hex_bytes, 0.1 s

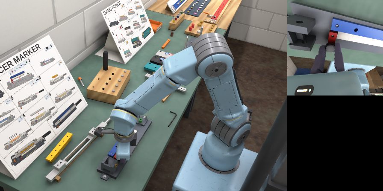R -4 815 688, 0 100 0, -2 0 100, 22. Base. Camera 1717, 5 62 78, 100 -9 0

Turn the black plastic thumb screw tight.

8008088007FE8007F88DD800800800
